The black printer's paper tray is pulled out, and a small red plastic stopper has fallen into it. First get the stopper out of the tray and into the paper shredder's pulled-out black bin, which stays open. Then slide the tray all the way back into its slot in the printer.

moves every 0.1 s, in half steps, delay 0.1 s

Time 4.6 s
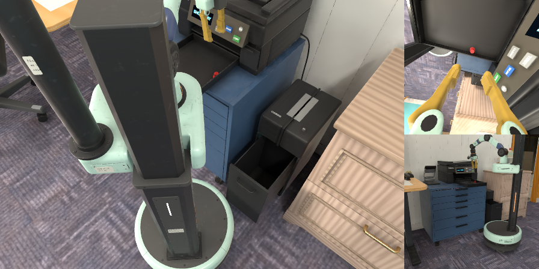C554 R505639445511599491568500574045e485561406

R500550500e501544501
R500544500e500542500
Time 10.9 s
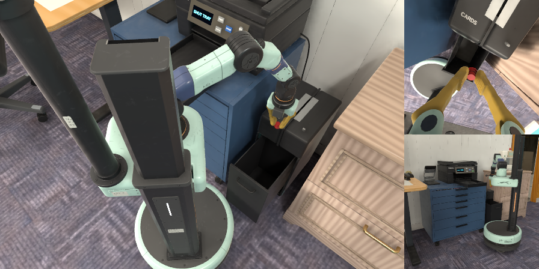C554 R560701402509599507586496450014e520607384

R500608500501508499500
R500592500
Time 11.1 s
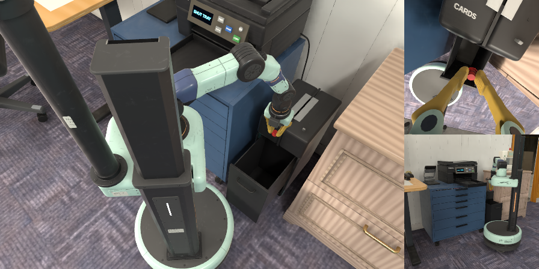C554 R560712402509599508583496445014e522616385

R500570500
R500542500
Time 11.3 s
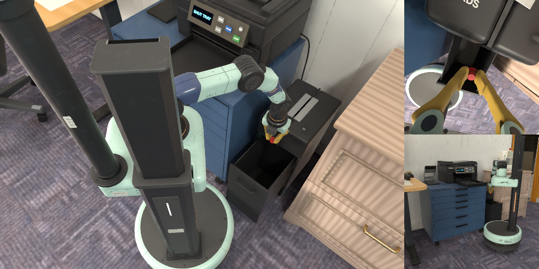C554 R560723402509599508582496444014e523626386

R500518500
hold
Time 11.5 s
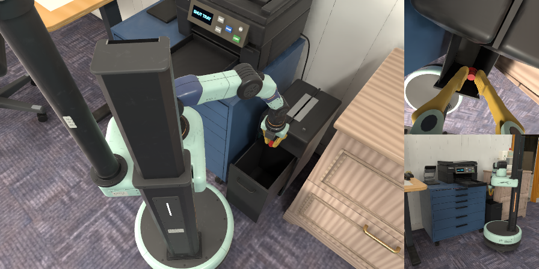C554 R560728402510599508582496444014e523631385

R500502500
hold
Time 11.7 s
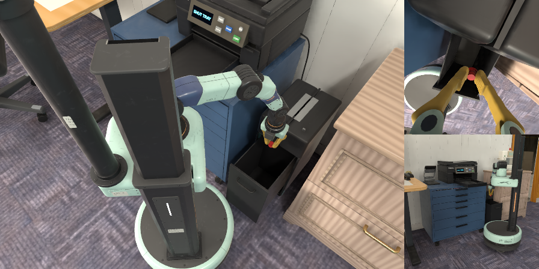C554 R560728402510599508582496444014e523631385

hold
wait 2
R500506500e500506500
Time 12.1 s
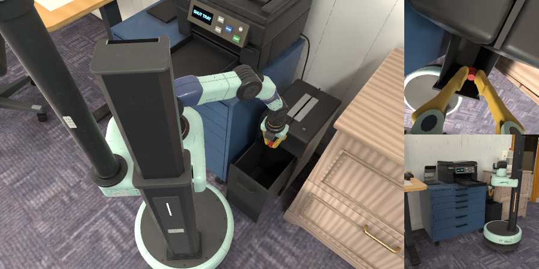C554 R560728402510599508582496444014e523631385

R500514500e500514500
R500520500e500520500
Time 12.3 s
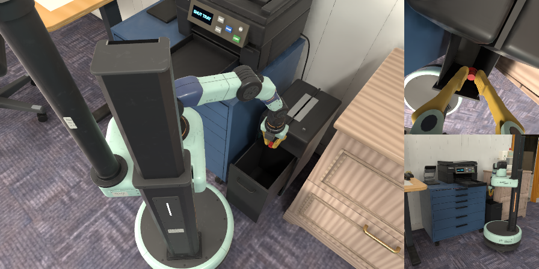C554 R560729402510599508582496444014e523632385

R500524500e500524500
R500532500e500532500
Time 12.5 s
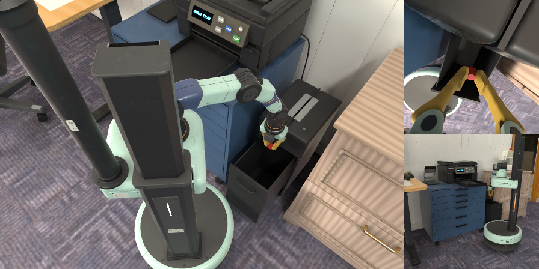C554 R560732402510599508582496444014e523634385

R500540500e500540500
R500544500e500544500
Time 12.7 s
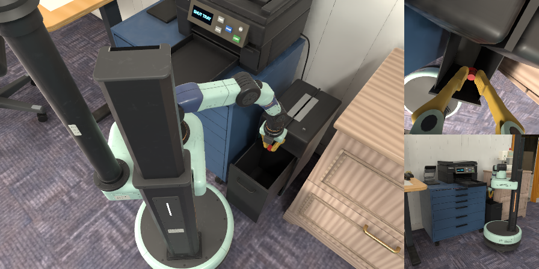C554 R560735402510599508582496444014e523637385

R500550500e500550500
R501552501e499554499
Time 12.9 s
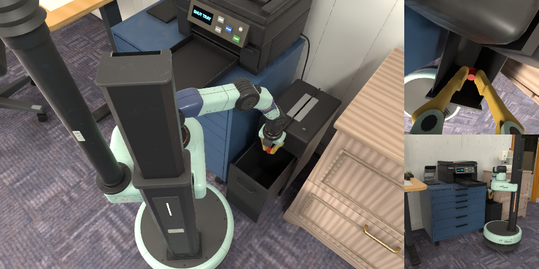C554 R560740402510599508582496444014e523642385

R501546501e500548500
R500544500e500542500
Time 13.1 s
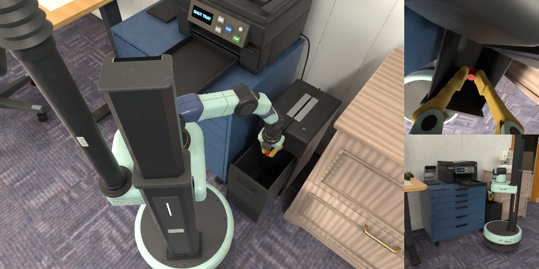C554 R560746402510599508582496444014e523648385

R500544500e500544500
R500544500e500544500
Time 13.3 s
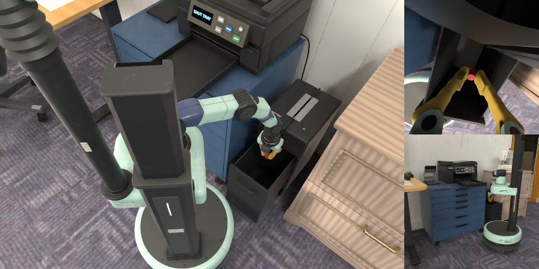C554 R560751402510599508582496444014e523653385

R500544500e500544500
R500544500e500544500
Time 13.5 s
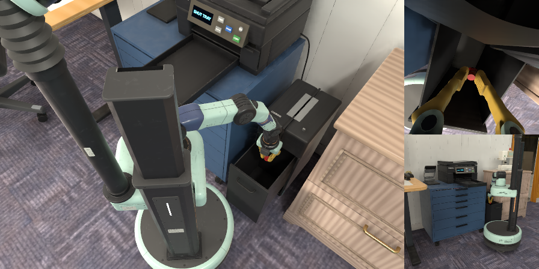C554 R560756402510599508582496444014e523658385

R500544500e500544500
R500546500e500544500
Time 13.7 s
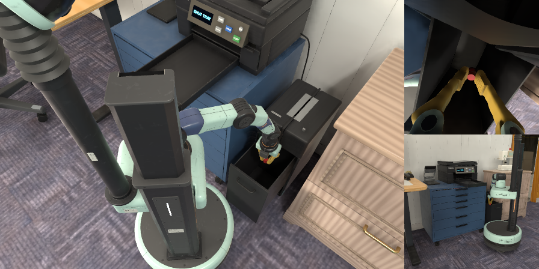C554 R560760402510599508582496444014e523662385

R500546500e500546500
R500544500e500542500
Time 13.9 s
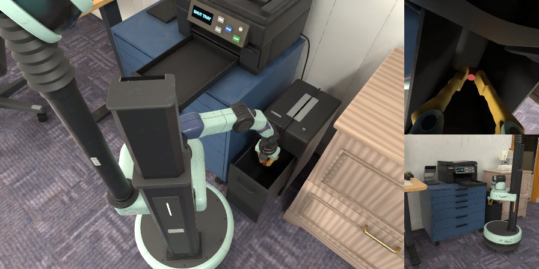C554 R560765402510599508582496444014e523667385

R500544500e500544500
R500542500e500542500
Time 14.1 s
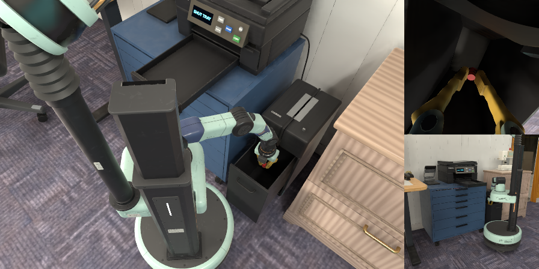C554 R560770402510599508582496444014e523672385

R500542500e500540500
R500544500e500544500
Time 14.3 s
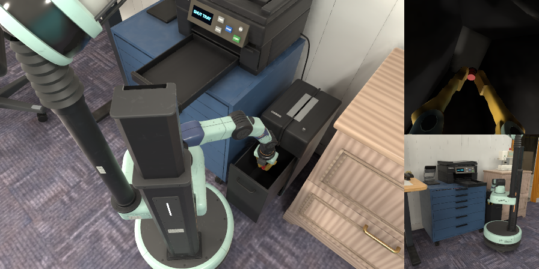C554 R560774402510599508582496444014e523677385

R500546500e500546500
R500544500e500544500
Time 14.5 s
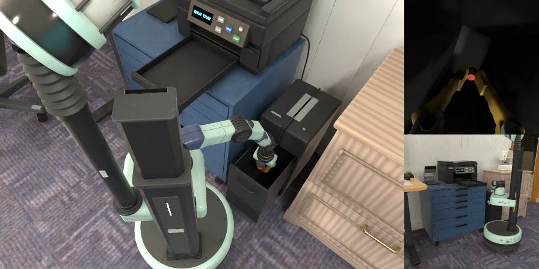C554 R560779402510599508582496444014e523681385

R500544500e500544500
R500542500e500542500
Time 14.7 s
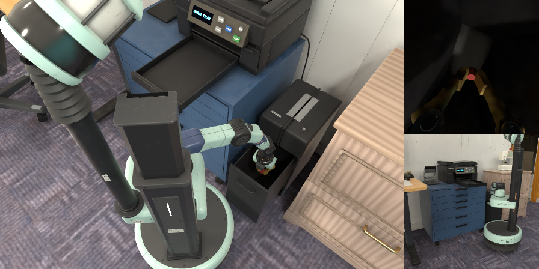C554 R560784402510599508582496444014e523686385

R500542500e500540500
R500542500e500542500
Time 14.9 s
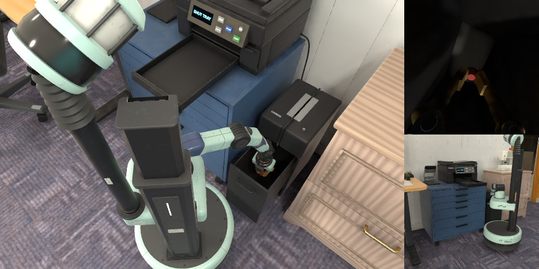C554 R560789402510599508582496444014e523691385

R500544500e500544500
R500546500e500546500
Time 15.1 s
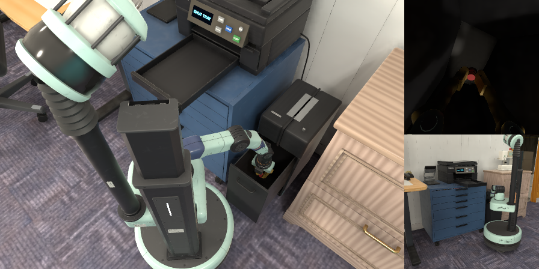C554 R560793402510599508582496444014e523695385

R500544500e500544500
R500542500e500542500
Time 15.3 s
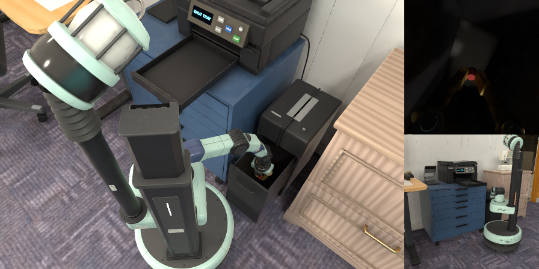C554 R560798402510599508582496444014e523700385

R500542500e500542500
R500544500e500544500
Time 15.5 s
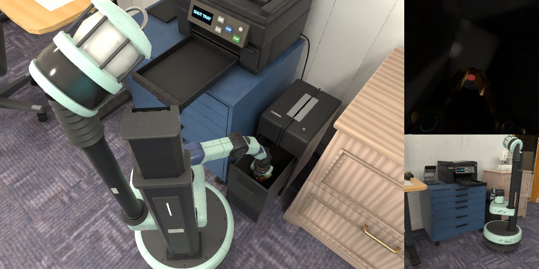C554 R560803402510599508582496444014e523705385

R500544500e500544500
R500542500e500542500
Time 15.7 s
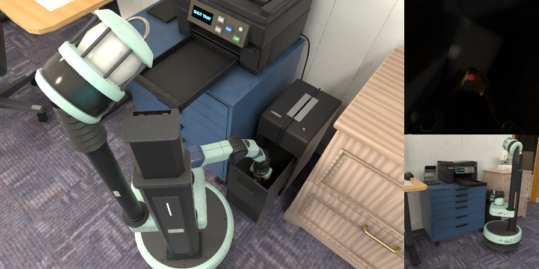C554 R560807402510599508582496444014e523709385

R500540500e500540500
R500540500e500540500
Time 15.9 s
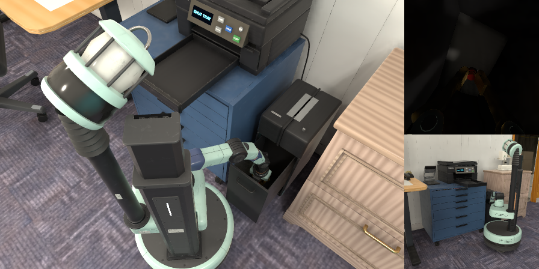C554 R560812402510599508582496444014e523714385

R500540500e500540500
R500540500e500540500
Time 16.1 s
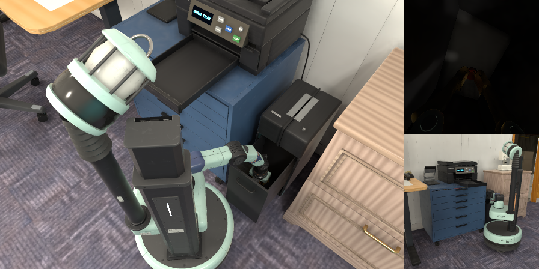C554 R560816402510599508582496444014e523718385

R500538500e500538500
R500534500e500534500
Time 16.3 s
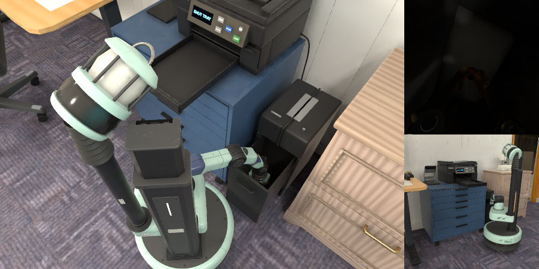C554 R560820402510599508582496444014e523722385

R500528500e501526499
R500520500e503520500
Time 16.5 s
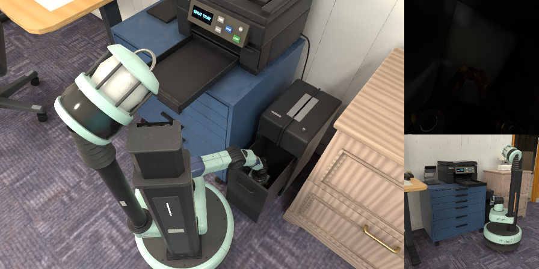C554 R560824402510599508582496444014e523726385

R500514500
hold
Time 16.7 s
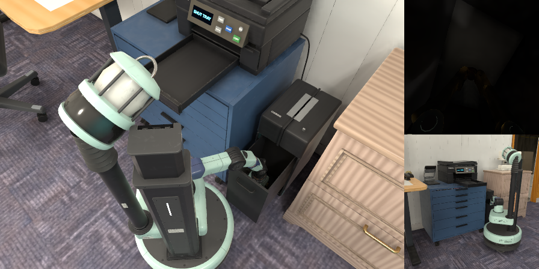C554 R560825402510599508582496444014e523728386

hold
hold
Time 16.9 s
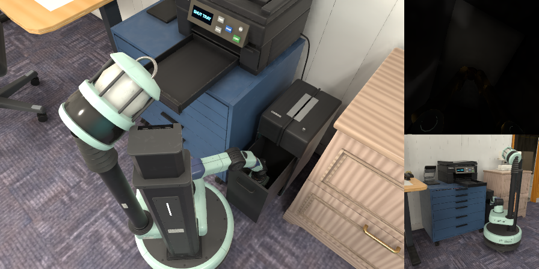C554 R560826402510599508582496444014e523729386

hold
R500500500500500500525
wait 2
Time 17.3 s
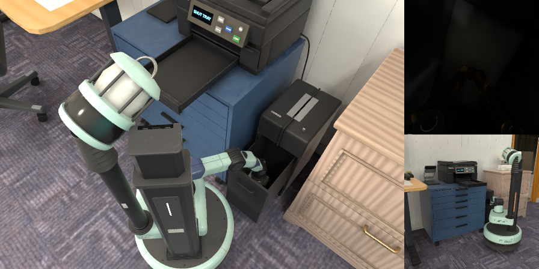C554 R560826402510599508582496444014e523729386

hold
hold
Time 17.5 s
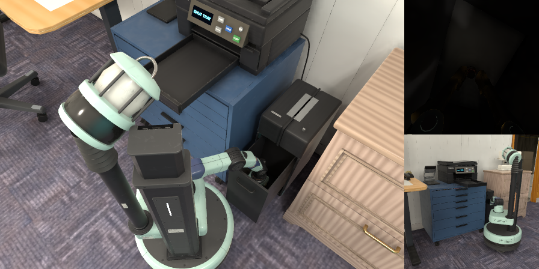C554 R560826402510599508582496444029e523729386

hold
hold
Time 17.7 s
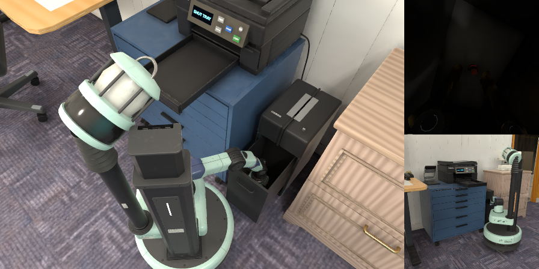C554 R560826402510599508582496444040e523729386

hold
hold
R500492500
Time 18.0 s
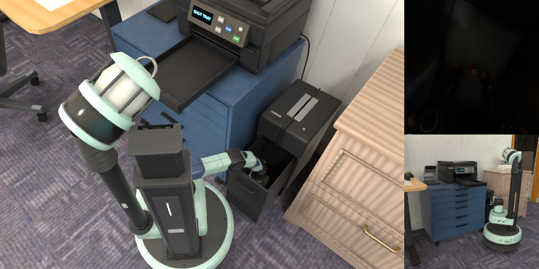C554 R560826402510599508582496444040e523729386

R500480500e500480500
R500468500e500468500
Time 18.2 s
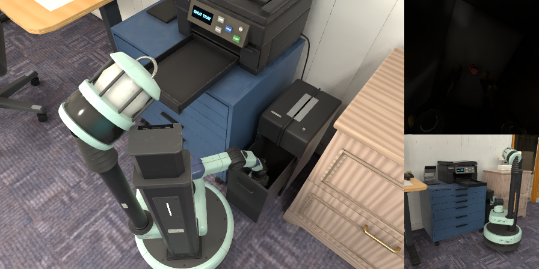C554 R560825402510599508582496444040e523728386

R500458500e500458500
R500450500e501450499
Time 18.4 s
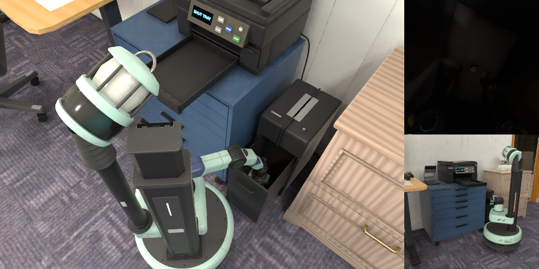C554 R560821402510599508582496444040e523725386

R500452500e500452500
R500456500e500456500
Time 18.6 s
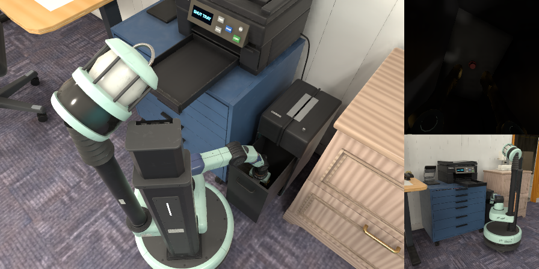C554 R560815402510599508582496444040e523719386

R500460500e500460500
R500464500e499462499
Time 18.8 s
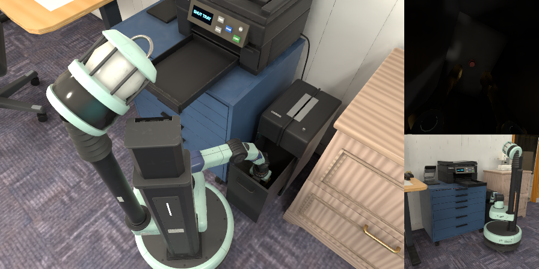C554 R560811402510599508582496444040e523715386

R500464500e500466500
R500458500e500458500
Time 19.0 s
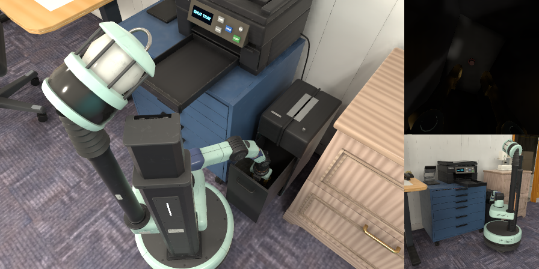C554 R560807402510599508582496444040e523711386

R500462500e499460499
R500462500e500462500
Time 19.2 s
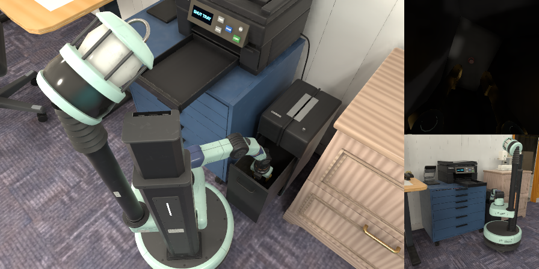C554 R560802402510599508582496444040e523706386

R500466500e499464499
R500464500e499462499
